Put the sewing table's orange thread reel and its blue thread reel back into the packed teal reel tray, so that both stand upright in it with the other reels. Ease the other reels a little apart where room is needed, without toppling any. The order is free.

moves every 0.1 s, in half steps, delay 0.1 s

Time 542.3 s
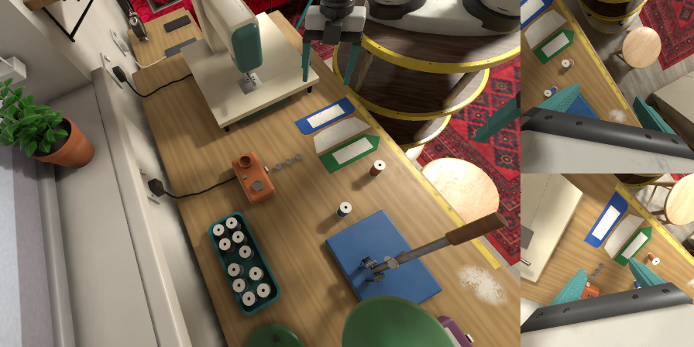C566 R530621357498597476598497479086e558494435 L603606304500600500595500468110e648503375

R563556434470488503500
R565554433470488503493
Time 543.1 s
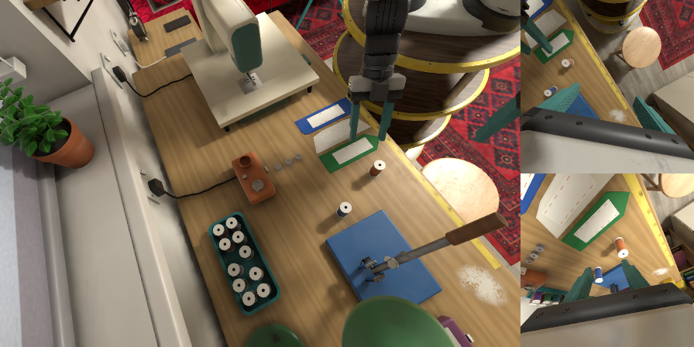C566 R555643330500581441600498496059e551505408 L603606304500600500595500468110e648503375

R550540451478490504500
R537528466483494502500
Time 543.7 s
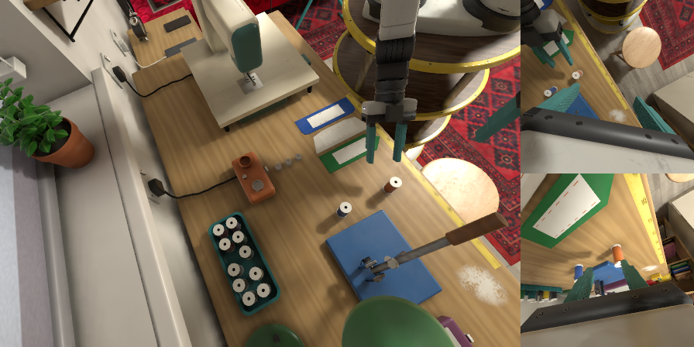C566 R564652320502571429600500503056e550518389 L604606304500600500595500468110e648503375

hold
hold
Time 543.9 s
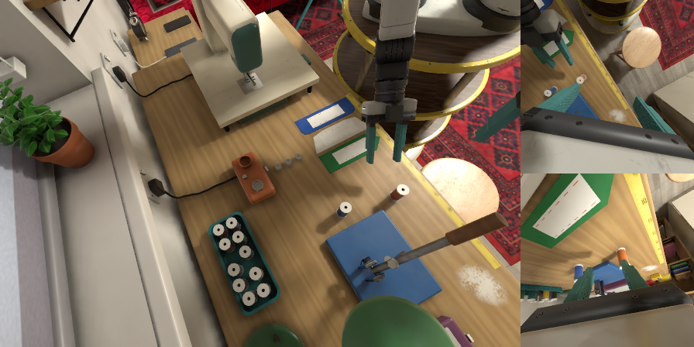C566 R564652320502571429600500503056e550518389 L604606304500600500595500468110e648503375

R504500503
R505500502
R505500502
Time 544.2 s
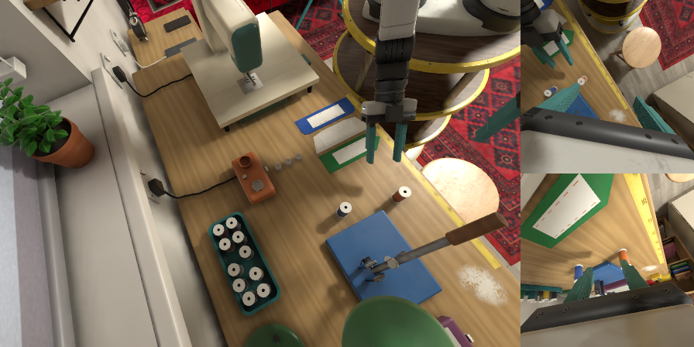C566 R564652320502571429600500503056e550518389 L604606304500600500595500468110e648503375

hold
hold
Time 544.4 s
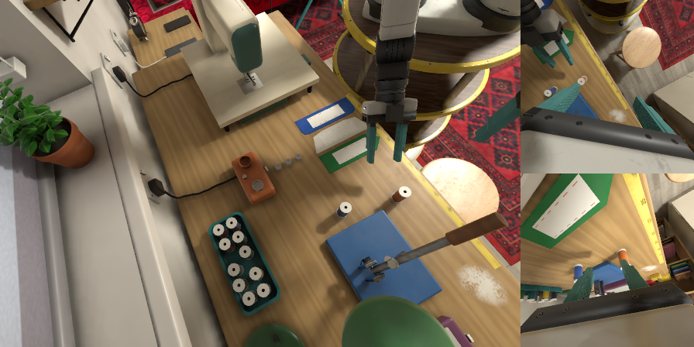C566 R565652320502571429600500503056e550518389 L603606304500600500595500468110e648503375

R504500500
R510500488
R519502475
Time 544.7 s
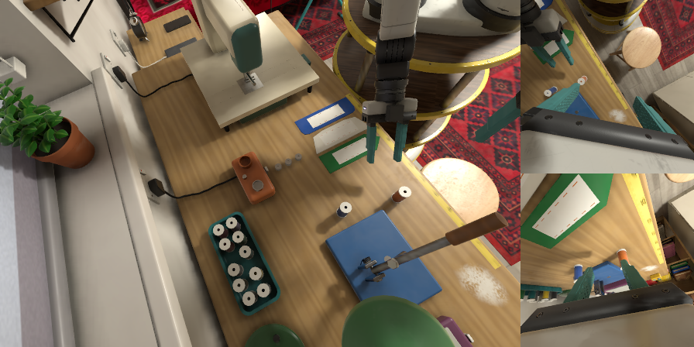C566 R565652320502571429600500503056e550518389 L603606304500600500595500468110e648503375

R531502458
R539500443
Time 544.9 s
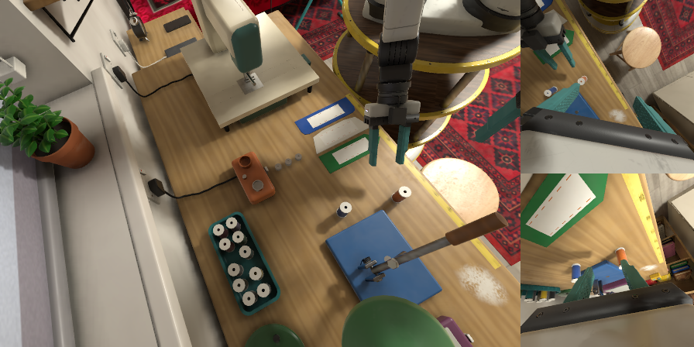C566 R566652318502571429600500503056e551519388 L603606304500600500595500468110e648503375

R541500438
R538500441
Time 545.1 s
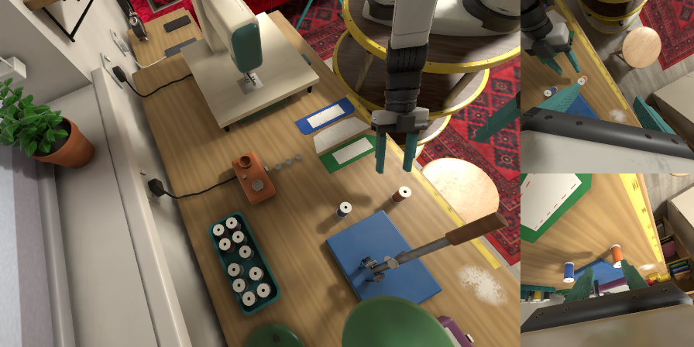C566 R571652310502571429600500503056e557520383 L604606304500600500595500468110e648503375

R530500457
R522500472
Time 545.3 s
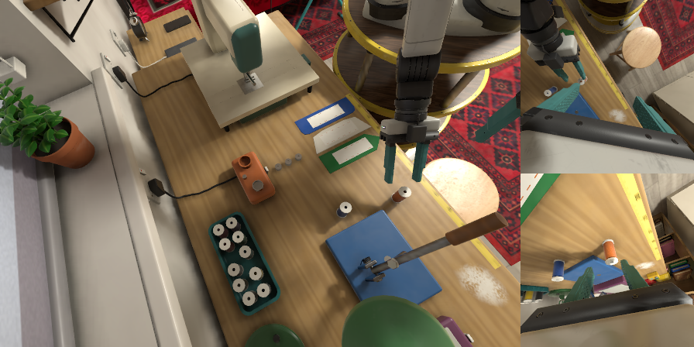C566 R574652305502571429600500503056e559521382 L604606304500600500595500468110e648503375

R511500486
hold
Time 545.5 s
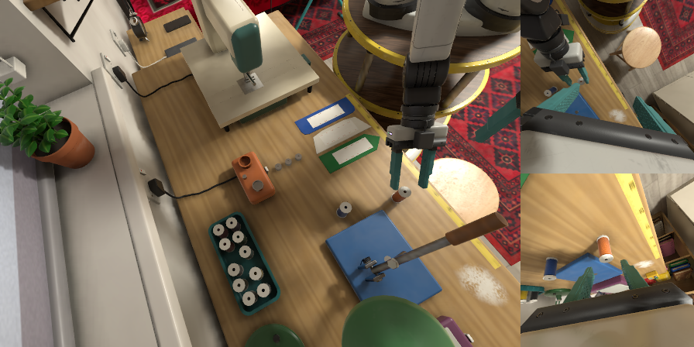C566 R577652301502571429600500503056e562522380 L603606304500600500595500468110e648503375

hold
hold
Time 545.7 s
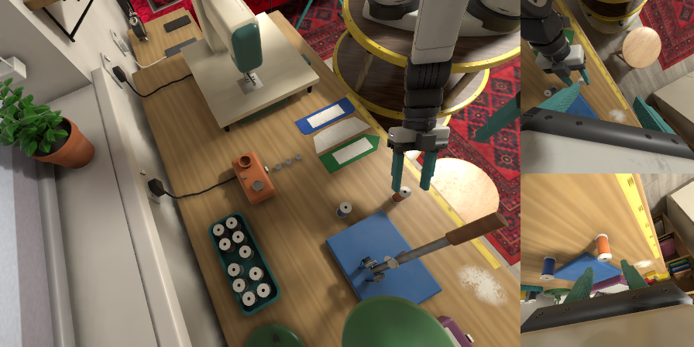C566 R576652301502571429600500503056e562522380 L603606304500600500595500468110e648503375

R504512498500500500496
R503524496500500500492
R502530495
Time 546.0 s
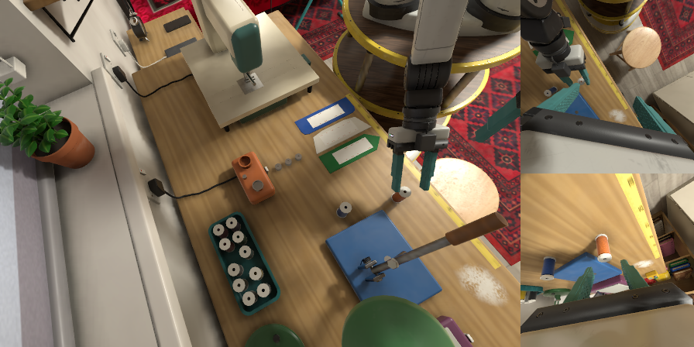C566 R577653300502571429600500503056e562522379 L604606304500600500595500468110e648503375

R501528497
R502516499
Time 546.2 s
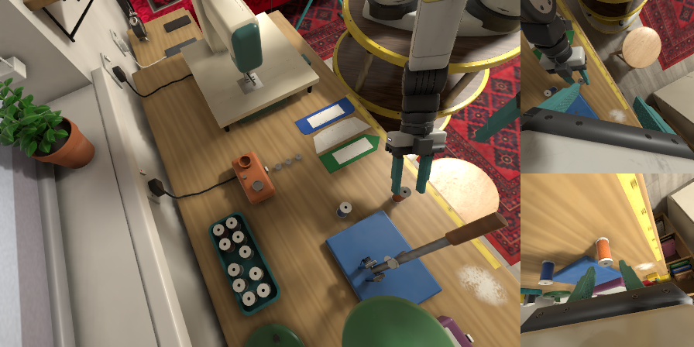C566 R576656300502571430600500503048e561525377 L604606304500600500595500468110e648503375

hold
hold
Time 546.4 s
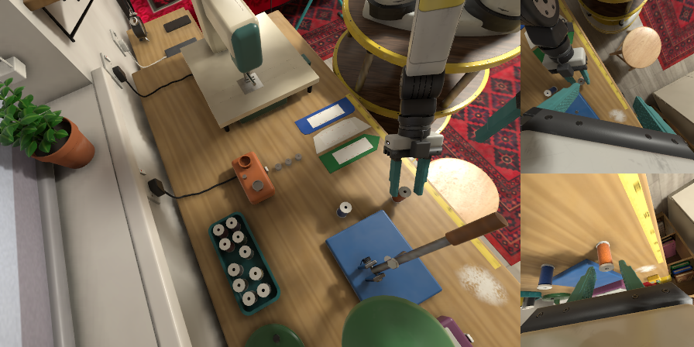C566 R576658299502571429600500503048e561527376 L603606304500600500595500468110e648503375

R503500501500500500475
hold
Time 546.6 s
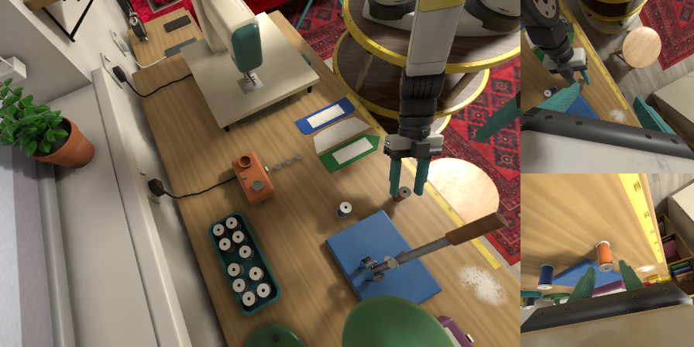C566 R576658299502571429600500503038e561527376 L603606304500600500595500468110e648503375

hold
hold
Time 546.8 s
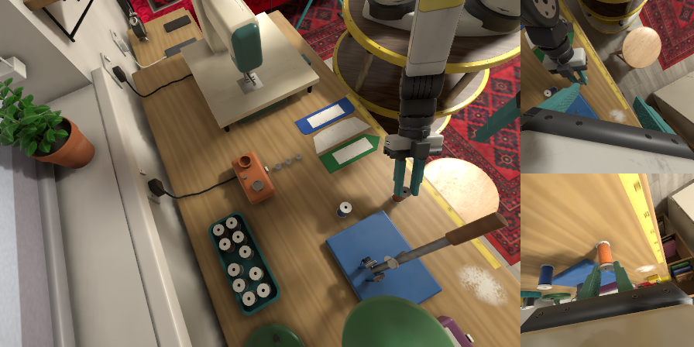C566 R576658299502571430600500503027e561527376 L604606304500600500595500468110e648503375

R503500501498500501495
hold
hold
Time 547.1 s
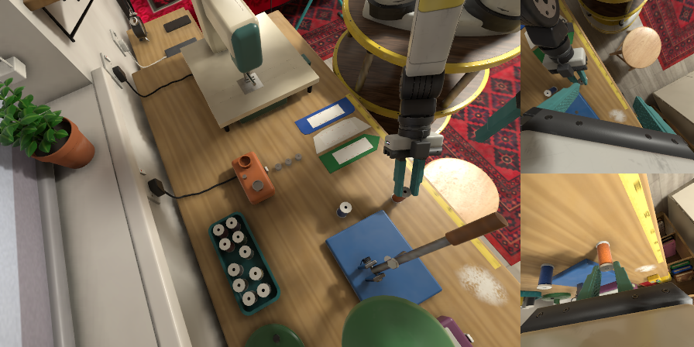C566 R576658299502570429600500503027e561527376 L603606304500600500595500468110e648503375

R503482501
R503458501
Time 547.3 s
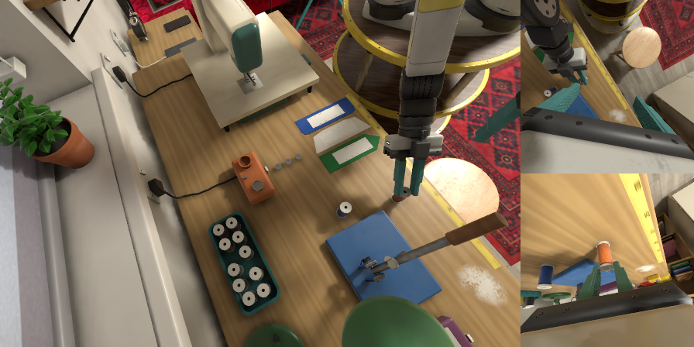C566 R576657299502570429600500503027e561526376 L603606304500600500595500468110e648503375

R501430502
R493414499
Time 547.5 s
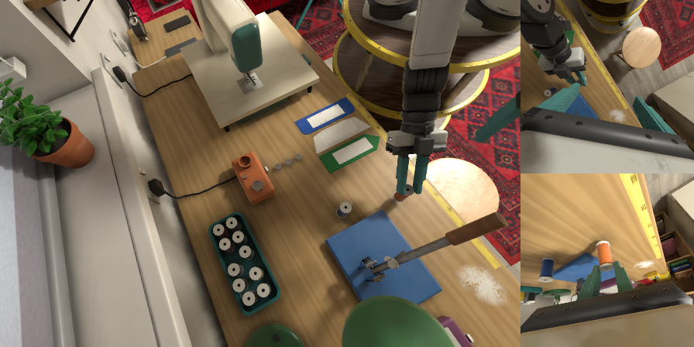C566 R576652299502570429600500503027e561524378 L603606304500600500595500468110e648503375

R464426486
R432450471
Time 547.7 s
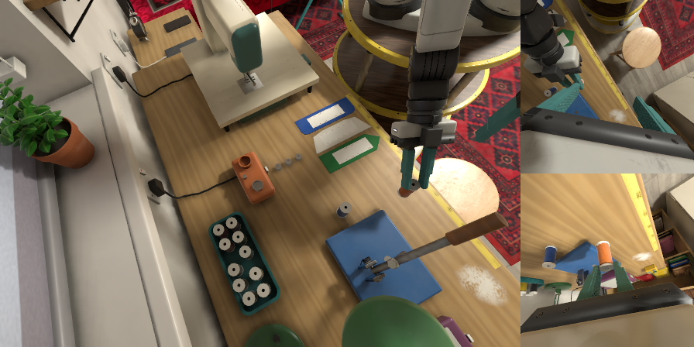C566 R575642299502570429600500503027e562517385 L604606305500600500595500468110e648503375

R412476460
R405492459500500500500
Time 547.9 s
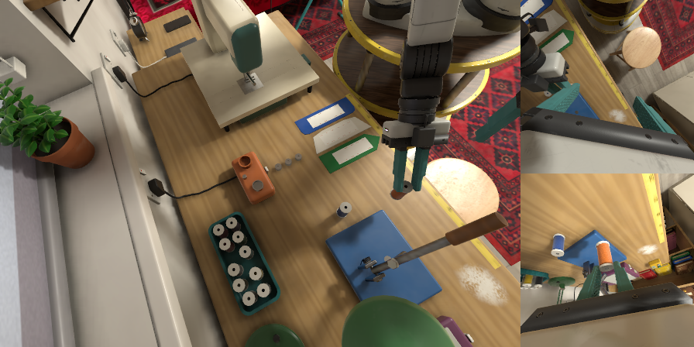C566 R563638294502571429600500503027e556515390 L603606304500600500595500468110e648503375

R401500461
R403500460
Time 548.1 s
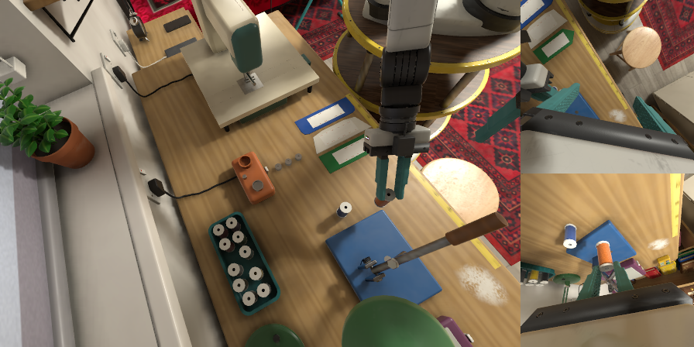C566 R555638290502571429600500503027e552516391 L603606304500600500595500468110e648503375

R403498460
R403498460
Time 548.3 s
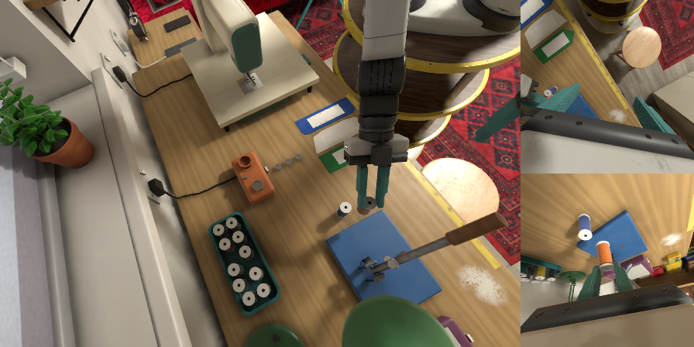C566 R541638285502571429600500503027e540522392 L603606304500600500595500468110e648503375

R402500459
R402500459
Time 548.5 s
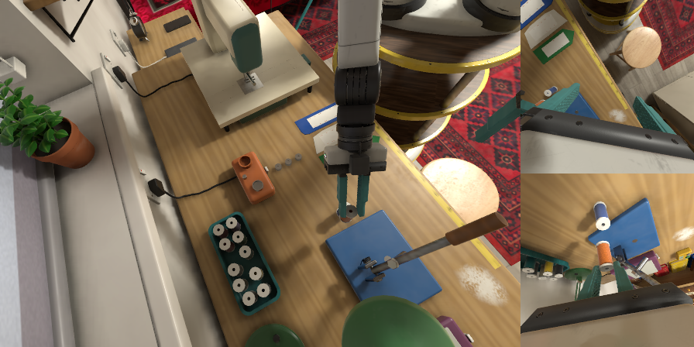C566 R530638280502571429600500503027e532527393 L603606304500600500595500468110e648503375

R403500460
R403498460
